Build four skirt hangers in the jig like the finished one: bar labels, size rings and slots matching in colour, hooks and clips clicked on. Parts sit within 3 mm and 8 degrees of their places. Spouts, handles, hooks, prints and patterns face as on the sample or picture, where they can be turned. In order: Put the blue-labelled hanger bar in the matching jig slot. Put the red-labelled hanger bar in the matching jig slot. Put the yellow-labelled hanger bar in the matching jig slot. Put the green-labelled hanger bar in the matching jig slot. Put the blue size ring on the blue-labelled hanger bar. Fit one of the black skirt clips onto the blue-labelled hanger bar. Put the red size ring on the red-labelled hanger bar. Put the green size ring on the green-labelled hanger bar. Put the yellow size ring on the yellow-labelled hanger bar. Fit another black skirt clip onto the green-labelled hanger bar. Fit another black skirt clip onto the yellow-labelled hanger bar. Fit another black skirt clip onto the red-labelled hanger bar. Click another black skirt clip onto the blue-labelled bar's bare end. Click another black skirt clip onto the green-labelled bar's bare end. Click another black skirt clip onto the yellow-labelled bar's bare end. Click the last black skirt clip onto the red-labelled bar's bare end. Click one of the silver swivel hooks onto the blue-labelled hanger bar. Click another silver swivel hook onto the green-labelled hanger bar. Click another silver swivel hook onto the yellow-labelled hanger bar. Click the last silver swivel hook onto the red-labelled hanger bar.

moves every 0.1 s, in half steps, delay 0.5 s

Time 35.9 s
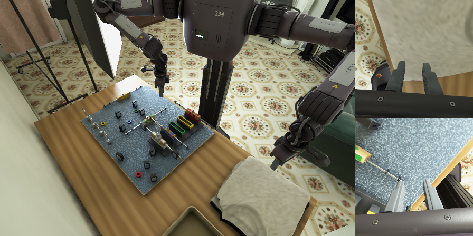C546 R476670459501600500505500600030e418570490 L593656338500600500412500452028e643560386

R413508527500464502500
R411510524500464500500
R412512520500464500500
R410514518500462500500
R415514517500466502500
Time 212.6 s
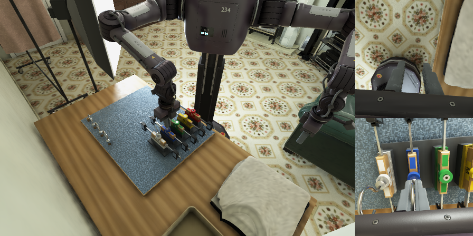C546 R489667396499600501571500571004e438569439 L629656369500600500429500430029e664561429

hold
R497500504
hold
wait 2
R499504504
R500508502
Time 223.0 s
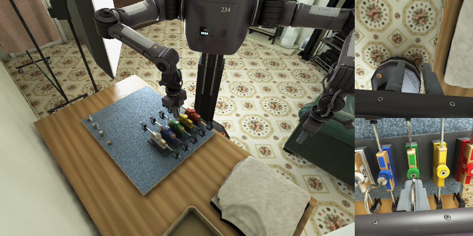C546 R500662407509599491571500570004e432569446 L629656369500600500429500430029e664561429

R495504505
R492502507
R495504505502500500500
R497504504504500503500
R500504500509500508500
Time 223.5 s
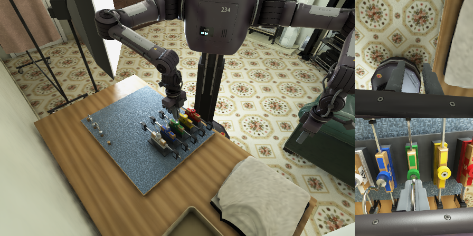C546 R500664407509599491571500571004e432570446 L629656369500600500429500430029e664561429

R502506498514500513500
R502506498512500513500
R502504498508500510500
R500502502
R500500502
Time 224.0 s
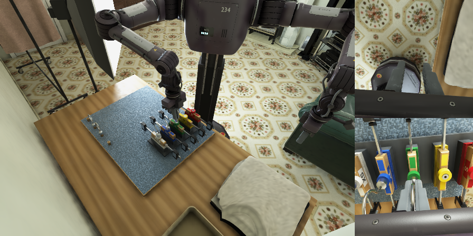C546 R499665407507600494571499571004e433570444 L629656369500600500429500430029e664561429

hold
hold
R500502502
R500506502
R500514502
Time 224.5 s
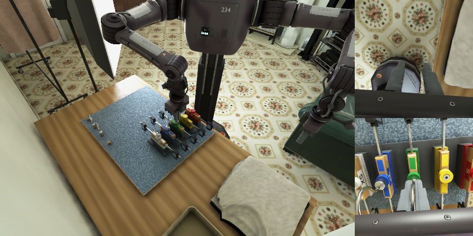C546 R500667406500600501571500571004e440571438 L629656369500600500429500430029e664561429

R498522502
R497526504
R497528504
R497528504
hold
hold
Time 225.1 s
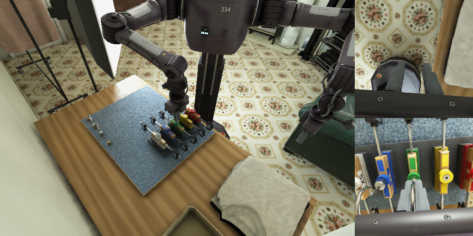C546 R500667406500600500571500571004e440571438 L629656369500600500429500430029e664561429

R497518504
R497508504
R499500504
R499492504
R499490504
hold
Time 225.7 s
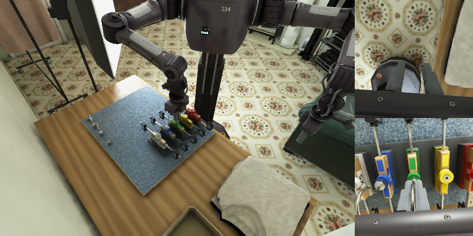C546 R500667406500600500571500571004e440571438 L629656369500600500429500430029e663561428

hold
hold
hold
hold
R500502502
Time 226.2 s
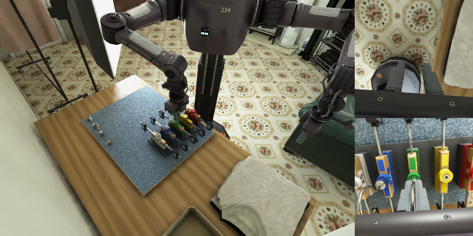C546 R500666406500600501571500571004e439571438 L629656369500600500429500430029e664561429

R500506502500500500513
hold
hold
hold
hold
hold
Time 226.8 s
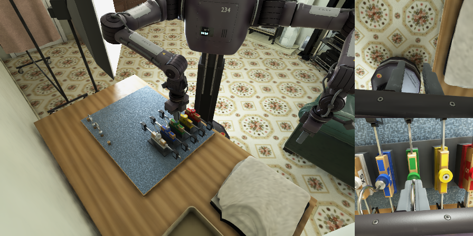C546 R500666406500600501571500571004e439571438 L629656369500600500429500430029e664561429

R497500504
R492496511
R482492519
R467484530e472484527
R451478539500500500505
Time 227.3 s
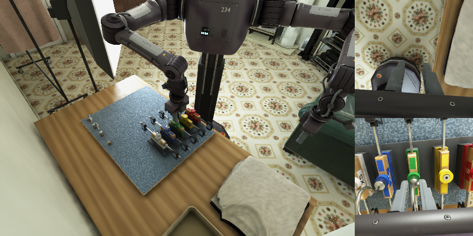C546 R500667406500600501571500571017e440571438 L629656369500600500429500430029e664561429

R425482527
R404488510
R396492499
R395496492
R398496489e472488553
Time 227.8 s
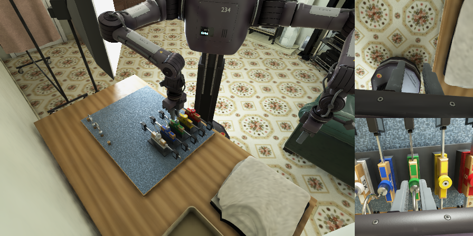C546 R495664411500600501571500571017e433568445 L629656369500600500429500430029e664560429

R398498489e478488546
R398498489e484494539
R397498486e487498532
R397500486e491498523
R399502487e492498517
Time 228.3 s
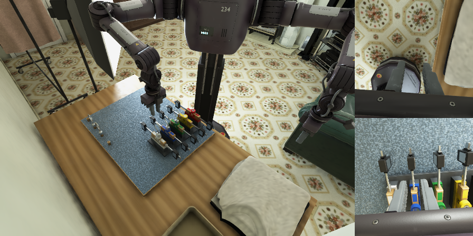C546 R468662412500600501571499571022e421565463 L629656369500600500429500430029e664561429

R399502485498500500500e496500509
R399502485e500502500
R399504487e505498487
R403506486
R413508486
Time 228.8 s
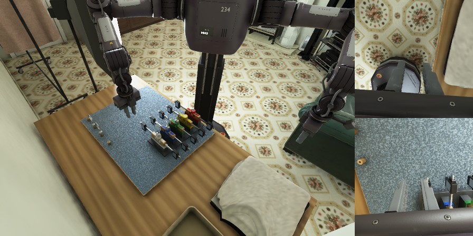C546 R442661408500600501571499571022e418565472 L629656369500600500429500430029e664560429

R428512491
R452512494
R474510497
R490506500
hold
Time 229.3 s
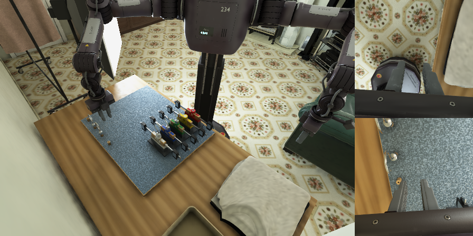C546 R411663403501600500571499571022e419565470 L629656369500600500429500430029e664561429

hold
hold
hold
R502496502
R504496503
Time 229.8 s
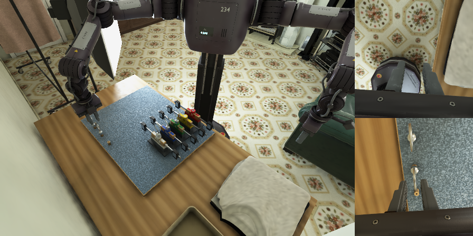C546 R402666401501600500571499571022e420566467 L629656369500600500429500430029e664561429

hold
hold
hold
R502514500500502500500
R502530500500504500500
R502544502500504500500
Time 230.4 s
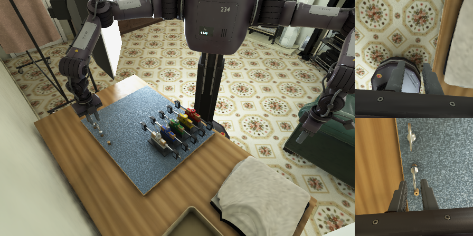C546 R402666401500600500571500571022e420566467 L629656369500600500429500430029e664561429

R502552502500504500500
R502554502
R502550502
R502536502
R502522502
